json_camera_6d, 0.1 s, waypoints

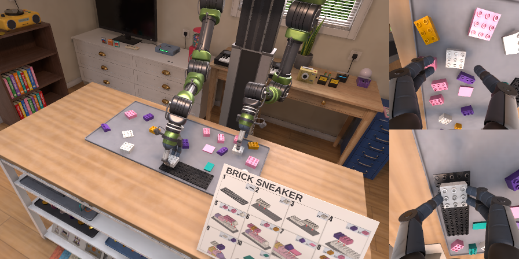R -97 122 1051, -6 77 64, 44 -55 70, 41, tips 0 -29 145, 12 30 146, -12 30 146. L 214 51 1145, -7 77 63, -39 56 -73, 76, tips 0 47 146, 12 -46 147, -12 -46 147. Base. Camera 1662, 8 -79 -61
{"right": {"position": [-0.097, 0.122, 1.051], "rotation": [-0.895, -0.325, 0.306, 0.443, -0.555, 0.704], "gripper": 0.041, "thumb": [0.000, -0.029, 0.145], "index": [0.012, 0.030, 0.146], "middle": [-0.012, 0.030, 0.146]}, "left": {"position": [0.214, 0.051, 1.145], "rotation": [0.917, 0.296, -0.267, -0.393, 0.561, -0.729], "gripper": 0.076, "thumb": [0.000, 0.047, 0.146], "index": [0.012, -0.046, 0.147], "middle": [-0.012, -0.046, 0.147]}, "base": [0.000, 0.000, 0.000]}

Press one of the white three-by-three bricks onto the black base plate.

{"right": {"position": [-0.097, 0.128, 1.053], "rotation": [-0.888, -0.335, 0.316, 0.456, -0.547, 0.702], "gripper": 0.027, "thumb": [0.000, -0.004, 0.136], "index": [0.012, 0.008, 0.140], "middle": [-0.012, 0.008, 0.140]}, "left": {"position": [0.213, 0.050, 1.146], "rotation": [0.917, 0.296, -0.267, -0.393, 0.561, -0.729], "gripper": 0.076, "thumb": [0.000, 0.047, 0.146], "index": [0.012, -0.046, 0.147], "middle": [-0.012, -0.046, 0.147]}, "base": [0.000, 0.000, 0.000]}
